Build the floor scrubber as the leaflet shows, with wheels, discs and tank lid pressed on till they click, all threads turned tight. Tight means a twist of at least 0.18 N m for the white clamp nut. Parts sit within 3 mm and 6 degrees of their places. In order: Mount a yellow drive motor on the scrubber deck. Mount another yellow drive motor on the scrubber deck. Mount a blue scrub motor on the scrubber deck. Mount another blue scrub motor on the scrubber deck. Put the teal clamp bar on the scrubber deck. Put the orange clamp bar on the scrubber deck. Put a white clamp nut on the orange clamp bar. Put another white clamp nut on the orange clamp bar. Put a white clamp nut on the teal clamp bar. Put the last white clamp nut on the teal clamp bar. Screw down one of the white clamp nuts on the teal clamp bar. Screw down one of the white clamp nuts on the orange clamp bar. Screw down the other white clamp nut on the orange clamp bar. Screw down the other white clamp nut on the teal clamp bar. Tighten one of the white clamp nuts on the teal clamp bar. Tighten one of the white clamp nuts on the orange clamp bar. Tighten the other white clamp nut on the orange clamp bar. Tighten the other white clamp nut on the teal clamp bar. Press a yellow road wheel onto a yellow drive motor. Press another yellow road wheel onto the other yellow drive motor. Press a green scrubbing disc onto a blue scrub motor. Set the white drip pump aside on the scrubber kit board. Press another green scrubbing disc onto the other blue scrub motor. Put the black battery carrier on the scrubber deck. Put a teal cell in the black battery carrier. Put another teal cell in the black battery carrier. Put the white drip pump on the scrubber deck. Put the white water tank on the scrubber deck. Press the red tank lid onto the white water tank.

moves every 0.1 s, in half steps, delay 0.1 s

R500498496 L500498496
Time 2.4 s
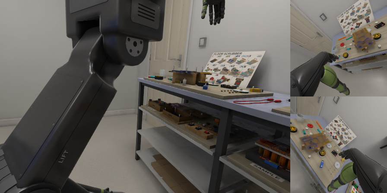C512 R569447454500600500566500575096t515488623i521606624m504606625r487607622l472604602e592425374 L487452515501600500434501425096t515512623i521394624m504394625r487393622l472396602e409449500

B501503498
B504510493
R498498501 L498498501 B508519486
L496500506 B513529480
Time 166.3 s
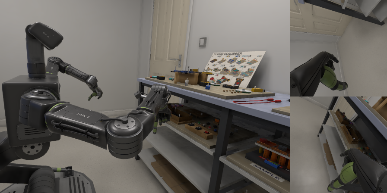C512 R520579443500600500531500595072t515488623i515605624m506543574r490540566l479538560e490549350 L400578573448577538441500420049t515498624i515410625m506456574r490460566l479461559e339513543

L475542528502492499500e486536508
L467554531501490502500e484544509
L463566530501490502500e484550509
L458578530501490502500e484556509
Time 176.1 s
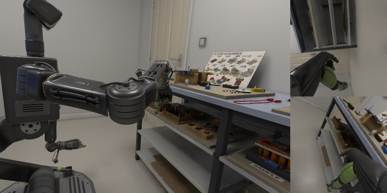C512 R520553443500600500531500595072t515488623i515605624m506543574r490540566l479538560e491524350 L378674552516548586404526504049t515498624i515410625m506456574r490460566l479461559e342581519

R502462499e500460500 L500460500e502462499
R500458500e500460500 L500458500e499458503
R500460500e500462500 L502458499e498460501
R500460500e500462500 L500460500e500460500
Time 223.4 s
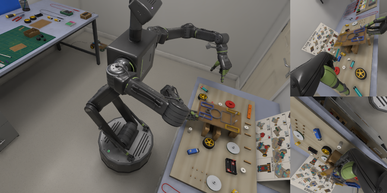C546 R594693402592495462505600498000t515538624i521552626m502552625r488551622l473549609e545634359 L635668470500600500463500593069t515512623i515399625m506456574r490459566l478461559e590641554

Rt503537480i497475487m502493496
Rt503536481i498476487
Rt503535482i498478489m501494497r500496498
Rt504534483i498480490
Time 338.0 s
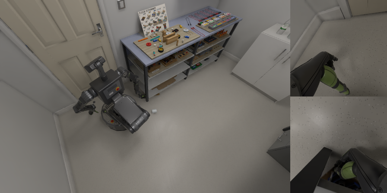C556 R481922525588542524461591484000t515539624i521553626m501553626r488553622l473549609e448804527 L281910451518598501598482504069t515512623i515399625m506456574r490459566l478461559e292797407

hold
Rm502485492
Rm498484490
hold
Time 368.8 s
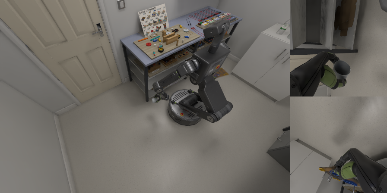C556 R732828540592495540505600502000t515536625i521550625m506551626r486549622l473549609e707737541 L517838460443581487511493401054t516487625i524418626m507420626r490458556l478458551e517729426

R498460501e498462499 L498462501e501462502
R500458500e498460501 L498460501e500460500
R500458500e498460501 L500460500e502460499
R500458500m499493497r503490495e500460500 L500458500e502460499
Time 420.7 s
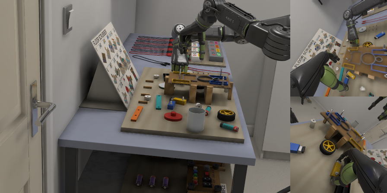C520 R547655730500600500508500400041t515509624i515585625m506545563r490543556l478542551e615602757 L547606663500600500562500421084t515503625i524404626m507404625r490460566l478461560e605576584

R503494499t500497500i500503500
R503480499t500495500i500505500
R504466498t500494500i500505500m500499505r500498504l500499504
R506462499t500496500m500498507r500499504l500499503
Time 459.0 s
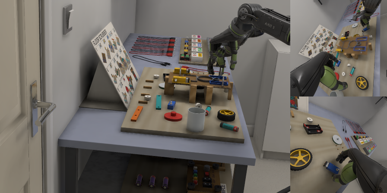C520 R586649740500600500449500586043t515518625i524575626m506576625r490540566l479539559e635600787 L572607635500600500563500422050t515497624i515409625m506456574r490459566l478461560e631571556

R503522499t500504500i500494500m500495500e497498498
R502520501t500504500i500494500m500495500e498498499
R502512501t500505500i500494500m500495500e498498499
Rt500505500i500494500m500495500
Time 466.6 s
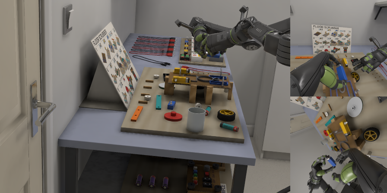C520 R568607705535474410480592466038t515520624i524573625m506573625r490541564l478540558e631613775 L570609680499575566600502499040t515491625i515415625m506455563r490458556l478458551e613578573

R512492532523468555500r500499501l501500501 L536562491441508505500
R513492531524468553500r500499501 L535560492445508506500e467476555
R514492529524468553500l500499501 L529556493455506505500
R514490529523468555500 L522548493466504503500
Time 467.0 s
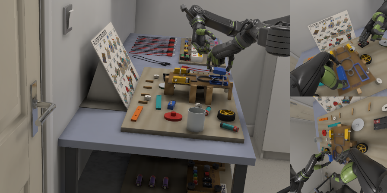C520 R572607712559510420451583474037t515521624i524573625m506573625r490540566l479540559e627605776 L577624677498596529600505492040t515491625i515415625m506455563r490458556l478458551e606573583

R515490527521468554500 L512528496482502502500
R518492527523468552500
R518494527523468552500
R518492527521468554500
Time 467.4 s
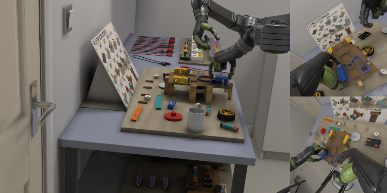C520 R575607719565547440428564472037t515521624i524573625m506573625r490540566l478539560e627599779 L579630676496598518599505490040t515491625i515415625m506455563r490458556l478458551e603573589

R521492526521468554500e522480532
R522494528524470553500e526486533
R522494528524470553500e529490532
R521496526523468552500
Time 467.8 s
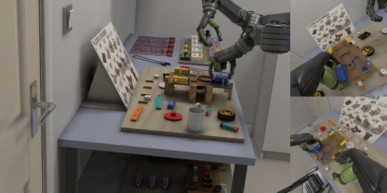C520 R578608726550580466415537463037t515521624i524573625m506573625r490540566l478539560e632596786 L579629676497598518599505490040t515491625i515415625m506455563r490458556l478458551e603573589

R522496528523468552500
R523498526521468551500
R522498525520470548500
R520498521518476541500
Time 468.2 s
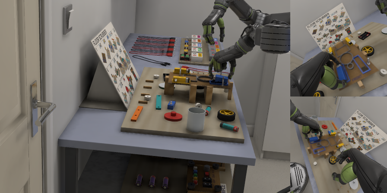C520 R582608733520597490417512446037t515521624i524573625m506573625r490540566l478539560e641595793 L579630676497598518599505490040t515491625i515415625m506455563r490458556l478458551e603573589

R516500516513482531500
R510500510509488518500
R505498503503494509500
hold
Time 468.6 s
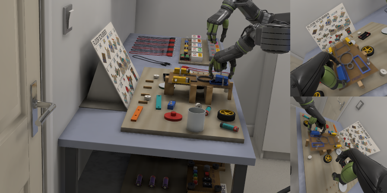C520 R583608737500600500422500437037t515521624i524573625m506573625r490540566l478539560e649595798 L579629676497598518599505490040t515491625i515415625m506455563r490458556l478458551e603573589

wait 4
R502498497 L502498497
hold
hold
hold
L501500498503498499500
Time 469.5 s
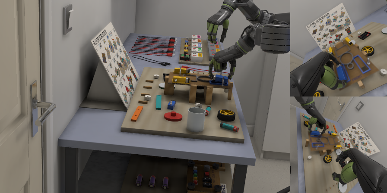C520 R583608737500600500422500437037t515521624i524573625m506573625r490540566l478539560e650596799 L579630676497598518599505490040t515491625i515415625m506455563r490458556l478458551e603573588

L498502499506494499500
L497506501507494497500
L500508500
L502506497
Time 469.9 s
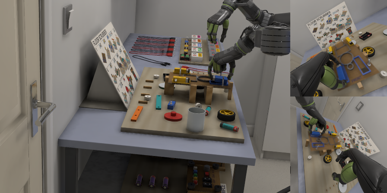C520 R583608737500600500422500437037t515521624i524573625m506573625r490540566l478539560e650596799 L578631676497598521600504493040t515491625i515415625m506455563r490458556l478458551e603574588

L505502493
L506500495493500500500
L504502501485500497500
L501504506479500495500
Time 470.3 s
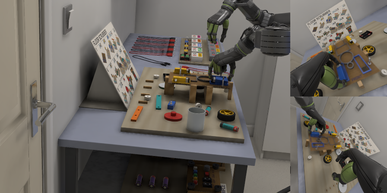C520 R583608737500600500422500437037t515521624i524573625m506573625r490540566l478539560e650596799 L579632675498598518600504493040t516490625i515415625m506455563r490458556l478458551e603575588

L501504506476500496500
L499504504481500496500
L501502503
L500500500
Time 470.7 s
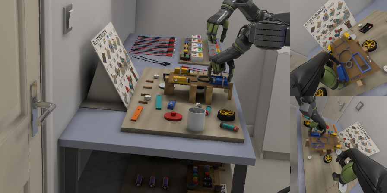C520 R583608737500600500422500437037t515521624i524573625m506573625r490540566l478539560e650596799 L579633677501600503600499493040t516491625i515415625m506455563r490458556l478458551e600572597

hold
hold
hold
Lt499487499i501514500r500499500
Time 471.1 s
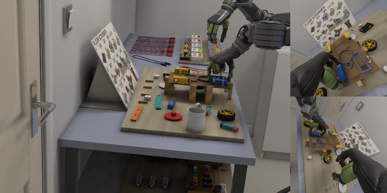C520 R583608737500600500423500437037t515521624i524573625m506573625r490540566l478539560e650596799 L578633677501600503600499493040t516491625i515415625m506455563r490458556l478458551e600572597

L501496498t500496500i501505500
Lt500501500i500499500r500501500
L502494497t501503500i500497500r500501500
L502482497t501505500i500495500e502484501
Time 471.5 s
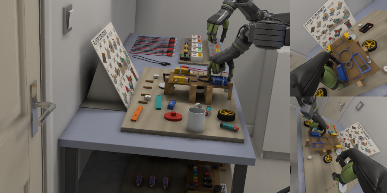C520 R583608737500600500422500437037t515521624i524573625m506573625r490540566l478539560e650596799 L578633677501600503600499493043t515492625i515414625m506455563r490458556l478458551e600572597

L501466498t500505500i500495500m500501505r500501504l500501503
L501462498t499503500i500497500m500502507r500501503
L502468497m500501508r500501507l501502506
L502482497m500500506l501501503
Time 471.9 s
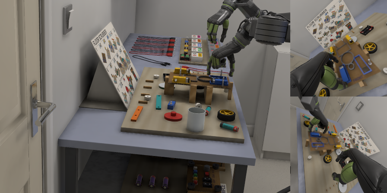C520 R583608737500600500422500437037t515521624i524573625m506573625r490540566l478539560e650596799 L578627677501600503600500493049t515497625i515409625m506457568r490459559l478459553e600568597

Lm500499504
L501498498r500500502l500500502
Lm500500501r500500502
Lm500500501
Lt500502500i501498501m500500505l500501501
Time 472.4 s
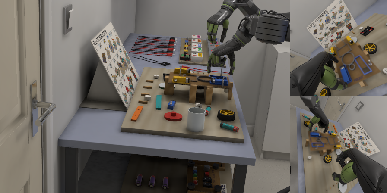C520 R583608737500600500422500437037t515521624i524573625m506573625r490540566l478539560e650596799 L578626677501600503600499493049t515497625i515409625m506456574r491460565l478461558e601567597

Lt500506500i504493501m499496523
Lt500511499i506489499m498472543
Lt500512498i507489498m499448543l501500501
Lt500509498i505493498m500445525
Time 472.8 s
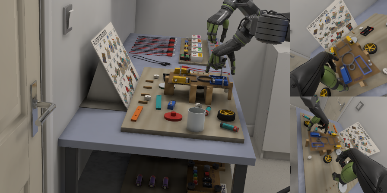C520 R583608737500600500422500437037t515521624i524573625m506573625r490540566l478539560e650596799 L578626677501600503600499493069t515505624i520399626m504442611r490460566l478461559e601567597

Lt500505499m502466506
Lm502484500
hold
hold
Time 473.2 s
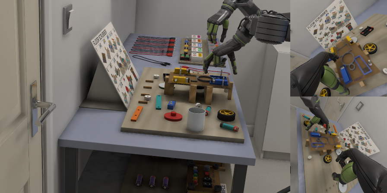C520 R583608737500600500422500437037t515521624i524573625m506573625r490540566l478539560e650596799 L578626677501600503600499493096t515512623i523394624m506395625r491460566l479461559e601567597

hold
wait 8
L488474489500502500500t500493501i500504501m500504500
L468456480t500483502i500516502m500512500
L437480464499506502500t500484501i500516501m500512500
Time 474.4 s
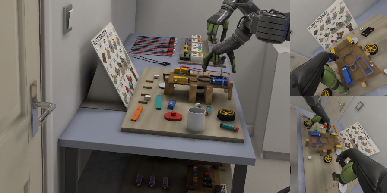C520 R583608737500600500422500437037t515521624i524573625m506573625r490540566l478539560e650596799 L576622675501600503600500492096t515508624i523397625m507396625r491460566l479461559e601566596

L415520451497508501500t500488500i500512500m500512500e512518465
L400542444497508501500t500489500i500510500m500512500e511526466
L398546444499508502500t500486500i500511500m500512500e508530474
L402546445499508502500t500488500i500511500m500512500e505526486
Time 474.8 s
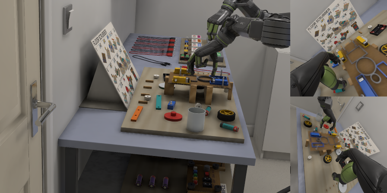C520 R583608737500600500422500437037t515521624i524573625m506573625r490540566l478539560e650596799 L557627666501600501599499487060t515490625i523416626m507413625r491460566l479461559e603568589

L405544447499508502500t500497500i500504500m500512500
L412546452499508502500t500498500i500505500m500505500
L423548457499508502500t500498500m500504500
L450550470t500501500i500501500m500501500
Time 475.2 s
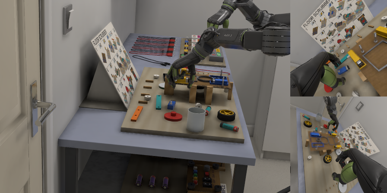C520 R583608737500600500422500437037t515521624i524573625m506573625r490540566l478539560e650596799 L537637655501600500598499481043t515482625i523425626m507425626r491460566l479461559e604575587

L476546486501502503500t500496499i500503499m500504499
L494528498t500499500i500501500m500501500
L501508498t500493499i500504499m500503499l500499499
Lt500500501i501500500m500499500l500499500
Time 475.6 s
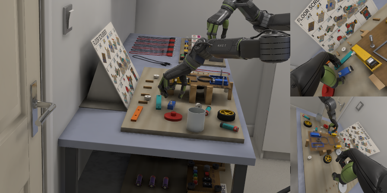C520 R583608737500600500422500437037t515521624i524573625m506573625r490540566l478539560e650596799 L531645652500600500598500479037t515480624i523427625m506427625r491460566l479461559e603580589

Lt500501500l500500501
L503500499
L501510498500504500500
L499520497500508500500
L501524496500508500500
